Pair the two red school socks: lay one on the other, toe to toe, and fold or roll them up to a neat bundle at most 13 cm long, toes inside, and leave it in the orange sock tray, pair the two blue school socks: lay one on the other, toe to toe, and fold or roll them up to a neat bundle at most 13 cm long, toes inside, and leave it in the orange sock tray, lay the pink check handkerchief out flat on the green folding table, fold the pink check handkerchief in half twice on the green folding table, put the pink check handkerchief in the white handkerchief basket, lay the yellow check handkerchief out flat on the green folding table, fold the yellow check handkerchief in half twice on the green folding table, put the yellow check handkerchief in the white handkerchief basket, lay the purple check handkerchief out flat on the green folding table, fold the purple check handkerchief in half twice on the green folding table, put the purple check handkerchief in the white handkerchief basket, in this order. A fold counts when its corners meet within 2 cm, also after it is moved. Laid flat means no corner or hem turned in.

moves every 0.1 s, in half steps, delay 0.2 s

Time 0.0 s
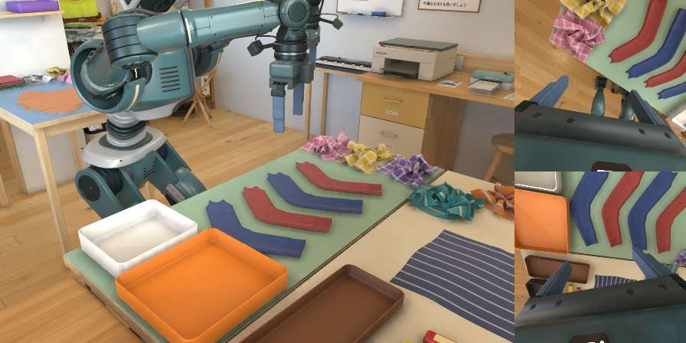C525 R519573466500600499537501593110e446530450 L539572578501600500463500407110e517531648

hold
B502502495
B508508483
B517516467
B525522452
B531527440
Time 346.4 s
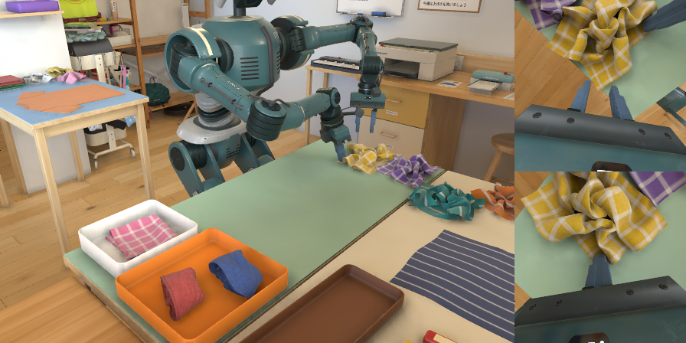C525 R570640569530595509529500404000e508585505 L593627597498599486402501517035e598555678

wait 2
R496506499
R490506498
R484506498500500502500
R480506497
R478506498
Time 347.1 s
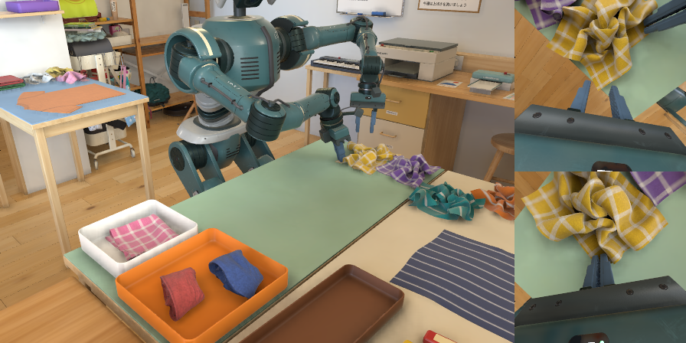C525 R569640569530595509529500404003e507585504 L593627597498599486402500517035e598555678

R478506498
R478506498
R478506498
R476504498
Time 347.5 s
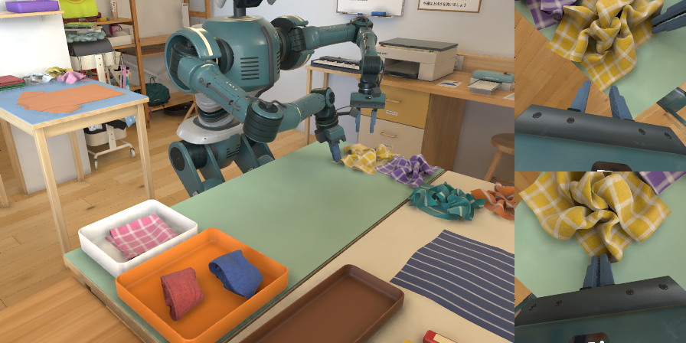C525 R566640569530595509529500404003e505586503 L593627597498599486402501517035e598555678

R476504496
R478504498
R480504499
R484504498
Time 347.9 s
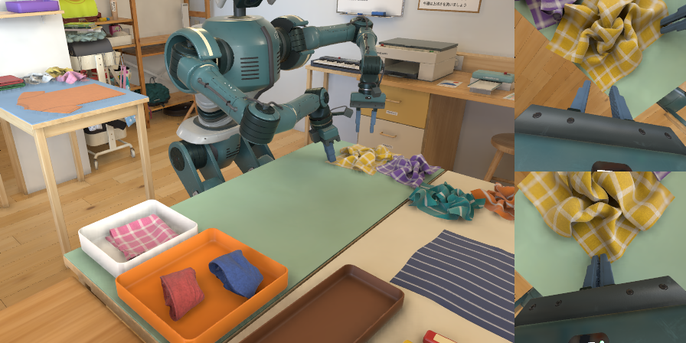C525 R562640569530595509529500404003e503586501 L593627597498599486402500517035e598555678

R488504497
hold
hold
R496504499
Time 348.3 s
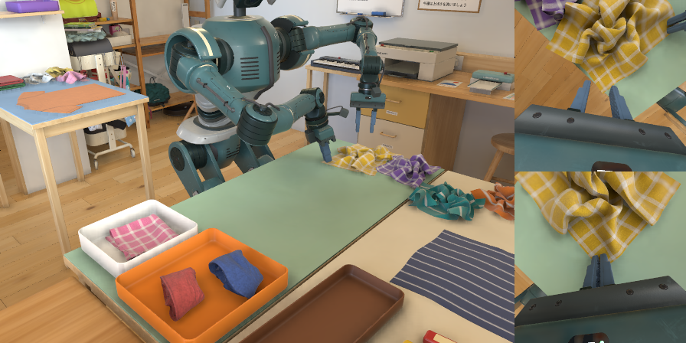C525 R558640569530595509529500404003e502586500 L593627597498599486402500517035e598555678

hold
R498504500500500502504
R498502500 L498504500
R498498500500500500505 L498508500
R499492498 L496512501500498502500
R500488498500502500505 L494516500500496500500
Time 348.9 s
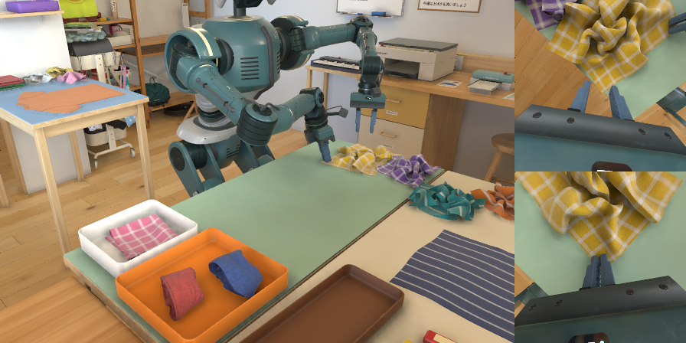C525 R558640569530595509529500404005e502586500 L593627597498599486402501517035e599555678

R502490499500504502500 L493518502500496500500
R504494499499508504507 L492518500500496500500
R508496500499514506500 L492518500500494500500
R511498499498518508508 L494518500500496500500
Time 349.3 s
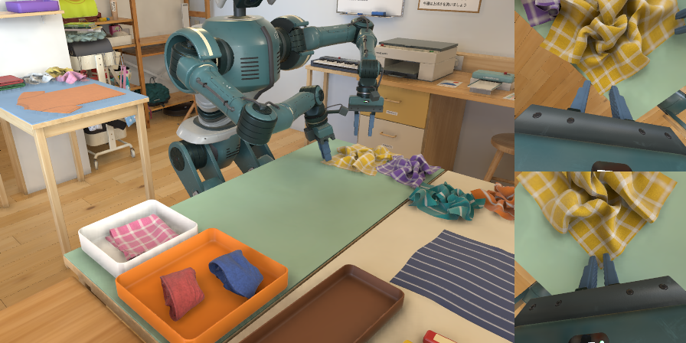C525 R558638568530595509528500404012e502585499 L592630597498599486401500516035e599555677

R511498499500518508500 L496518501500496500500
R513498497498518508508 L496518499500496500500
R511500499498518508500 L496518499500496500500
R508500500499518506500 L498516500500496500500
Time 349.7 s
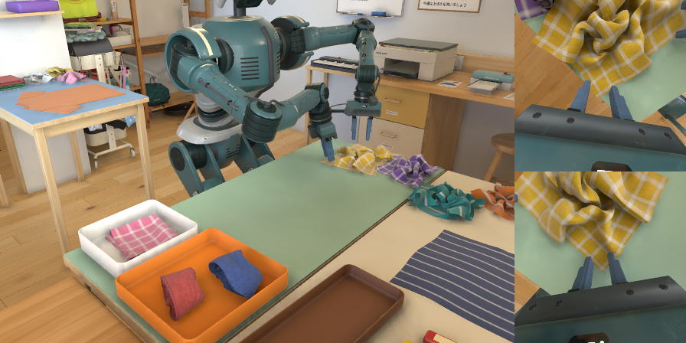C525 R560637568525597505516501401028e505585502 L590634598499599486401500512035e600556676

R504502499499512504500 L498514500
R502504499500506502500 L498514500
R500510500 L500514500
R500514500 L500512498
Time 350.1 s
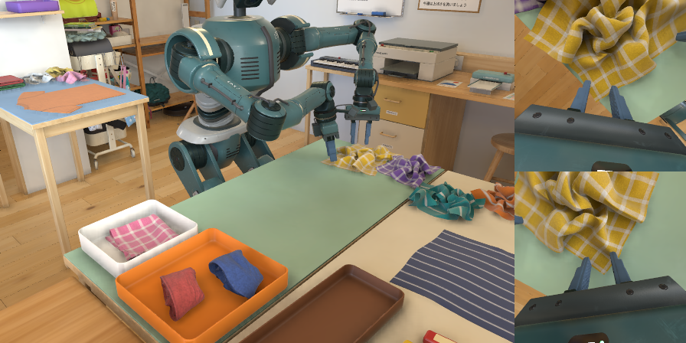C525 R562637568521598501504500400035e508585505 L590638597499599486400500509035e600557674

R500514500 L500508498
R500512500 L500506500
hold
L500502500
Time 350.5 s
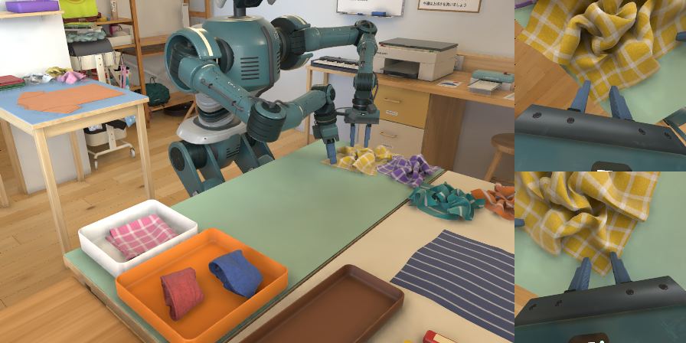C525 R562640568521598501503500400035e508586505 L590640597499599486400500510035e601558673

hold
hold
R500506500500500500493 L500502500500500500493
hold
hold
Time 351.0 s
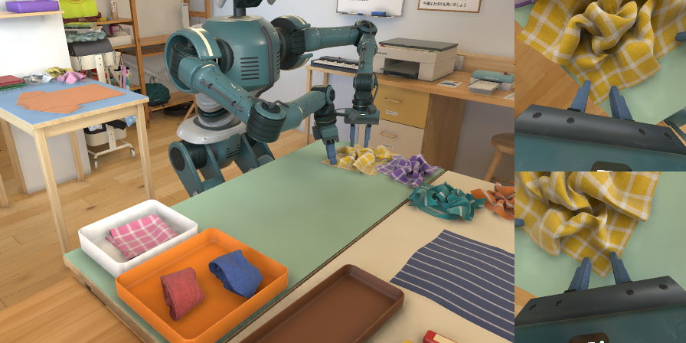C525 R562640568521598500503500400035e508587506 L590641597499599486400500510035e601558673

hold
R498506500501500502493 L500502500500498502493
hold
L502502500500500500500
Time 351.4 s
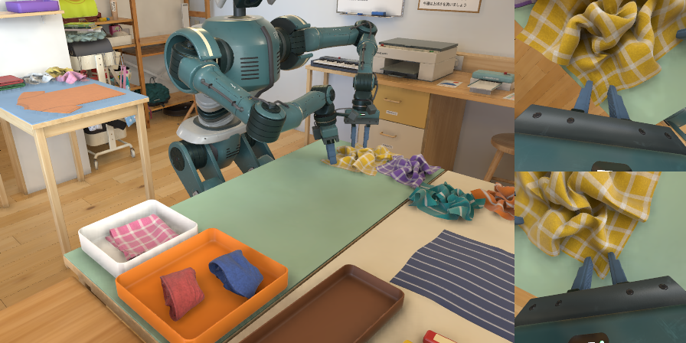C525 R562640568521598500503500400025e508587506 L590641597499599486400501509024e601558673

R498506500500500500500
R498506500500500500493 L500502500500500500493
hold
hold
hold
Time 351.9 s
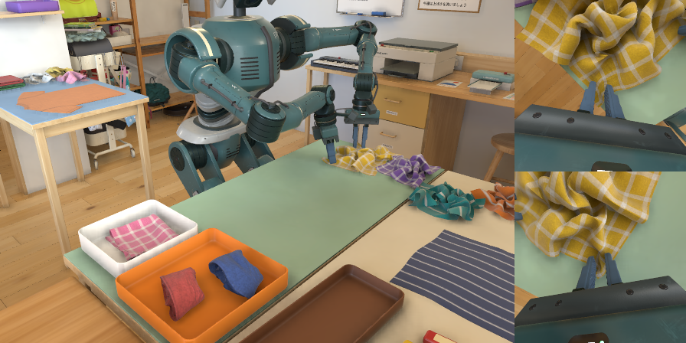C525 R562640568521598501503500400018e507587505 L590641597499599486400500509017e601558673

R500506500500500500494 L500502500500500500494
hold
hold
hold
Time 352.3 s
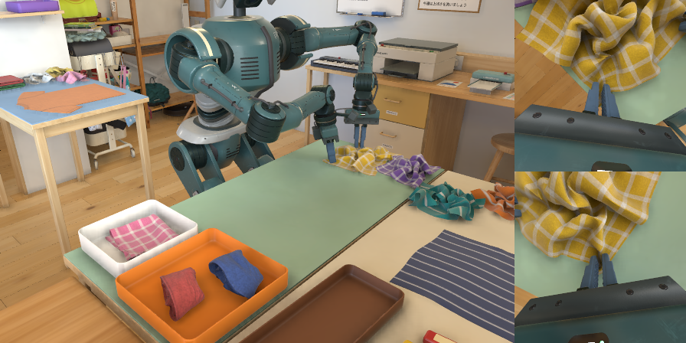C525 R562640568521598501503500400009e507587505 L590641597499599486400500509007e601558673

R498506500500500502495 L500502500500500500495
hold
R500506500
hold
hold
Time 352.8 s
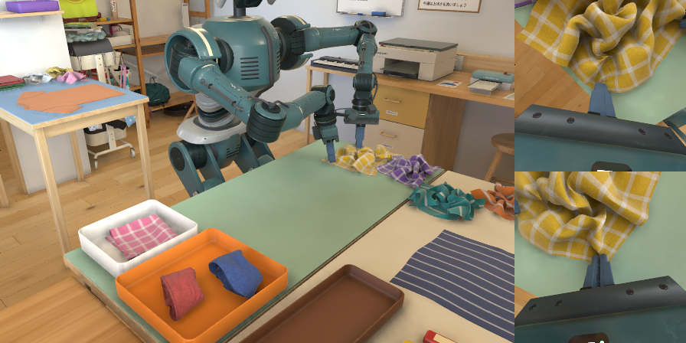C525 R562640568521598500503500400003e508587506 L590641597499599486400501509000e601558673

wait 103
L498504500500500500508
L496504499500500500512
L494502499
L495502497500500502509
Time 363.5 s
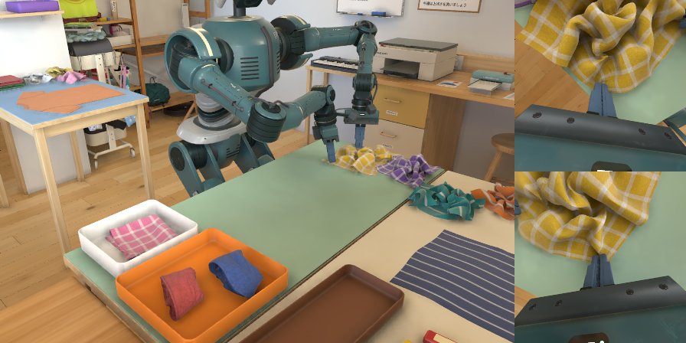C525 R562640568521598500503500400003e508587506 L589641597499599486400501509005e601558673

L495502497
L495502497500500500506
L493502496
L495502497500500500506
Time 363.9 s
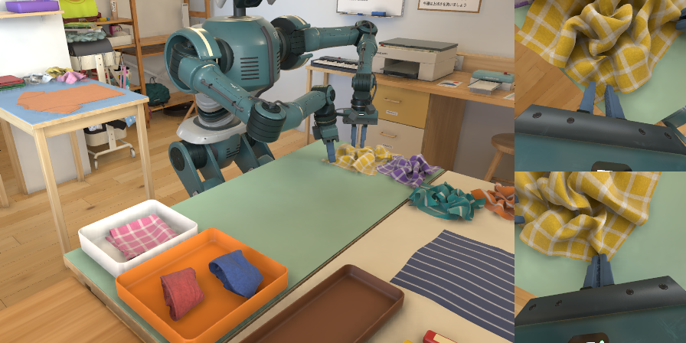C525 R562640568521598500503500400003e508587506 L588641597499599486400500509022e601558673

L495502497
L495502497500500500506
L495502497
L495502497
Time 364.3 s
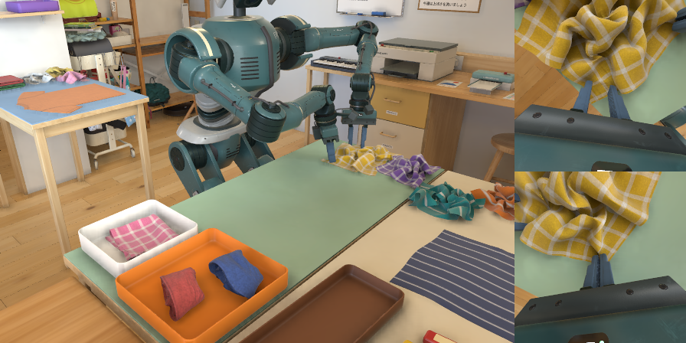C525 R562640568521598500503500400003e508587506 L587641596499599486400501509030e602558672

L497500497502500500500
L499496498506500501503
L501494496506500500500
L501492496506500500500
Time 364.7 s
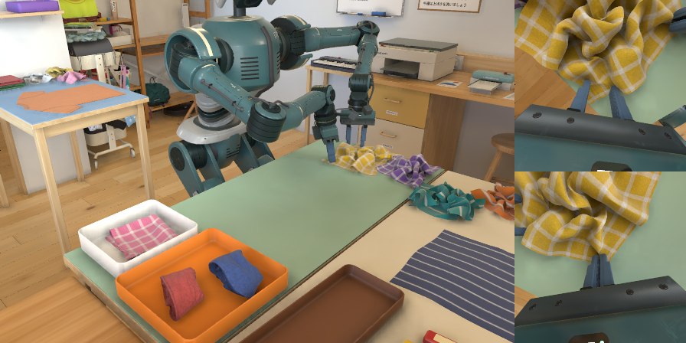C525 R562640568521598500503500400003e508587506 L586641596499599487400500509039e602558670

L500494498506500500500
L500494498506500500500
hold
hold
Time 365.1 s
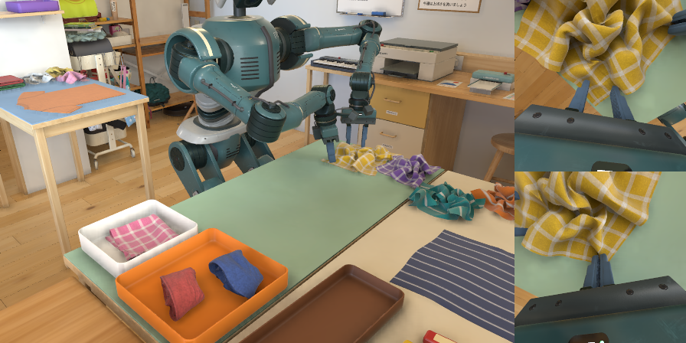C525 R562640568521598500503500400003e508587506 L586639595500600492400500509039e604557667

hold
L500504500500498500500
L500508500502496500500
L501510502504494501500
L503508503504494499500
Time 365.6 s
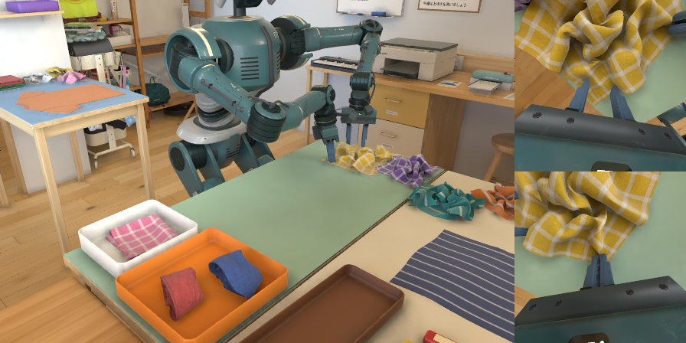C525 R562640568521598500503500400003e508587506 L586639595500600493400500508039e604556666

L503508503502494499500
L502508500502494500500
L500504500502496500500
hold
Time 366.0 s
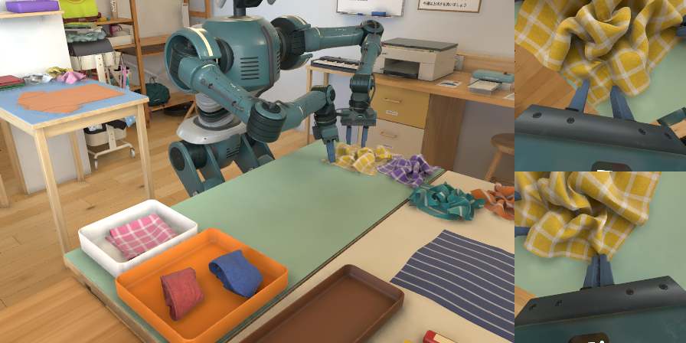C525 R562640568521598500503500400003e508587506 L587641595500600495400501504039e605557664

hold
L500504502500500500494
L501504504500500500490
hold
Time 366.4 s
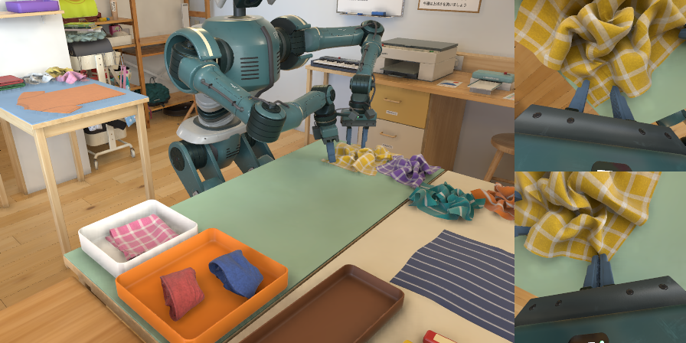C525 R562640568521598500503500400003e508587506 L587641595500600496400501502039e605557664

L499504504500500502490
L499504504501500502490
L499504504502500500493
L501504504500500500500
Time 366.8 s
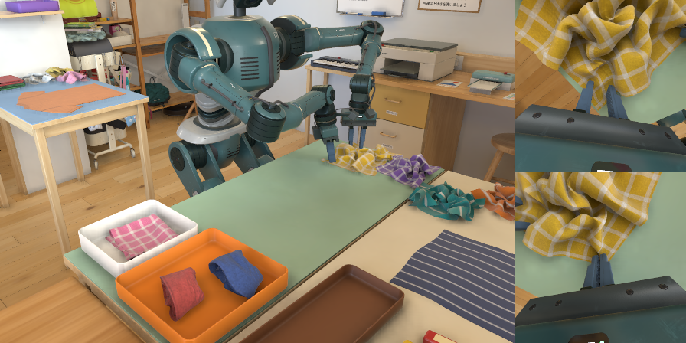C525 R562640568521598500503500400003e508587506 L587641596501600496400501502020e605557664

L501504504500500502495
L501504504
L499504504500500500495
hold
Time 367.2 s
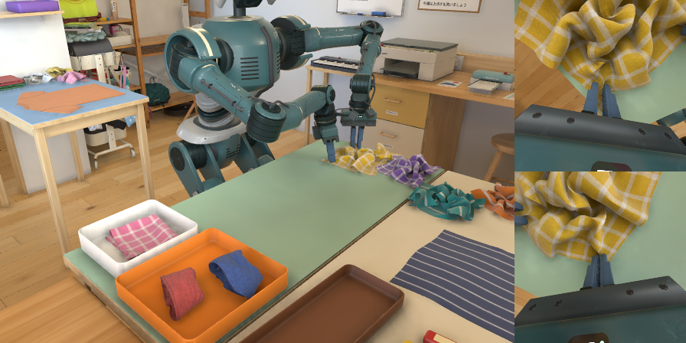C525 R562640568521598500503500400003e508587506 L587641596500600496400501502010e605557665

L499504504
hold
hold
hold
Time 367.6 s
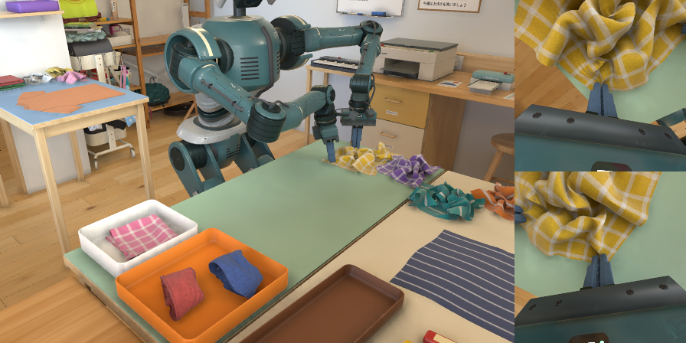C525 R562640568521598500503500400003e508587506 L587641597500600496400501502002e604557666

hold
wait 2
R498500500 L500498502
R497494497 L500492502
R497486497 L500484500
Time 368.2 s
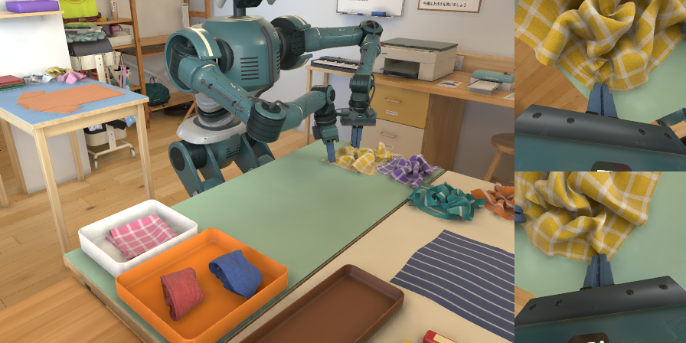C525 R562640568521598500503500400003e508587506 L587641597500600496400500502002e604557666

R497480497 L499478498
R497476495 L499474496
R495472495 L497472497
R491468494 L497468495
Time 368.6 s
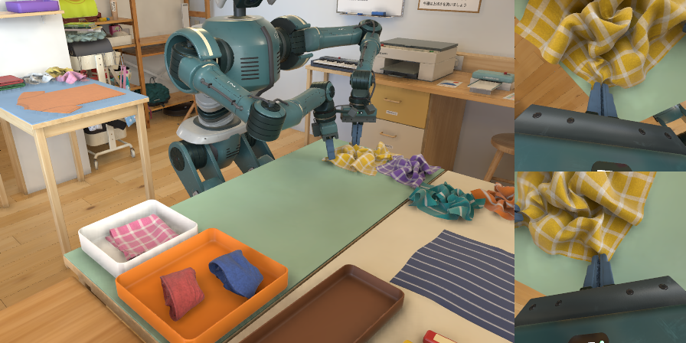C525 R561637567521598500503500400003e508585505 L587637597500600496400500502002e604556667

R492464492 L496464493
R491462487501500502500 L494460490500498502500
R489458487503500503500 L495456488498496501500
R487456484503500503500 L493456488497494503500
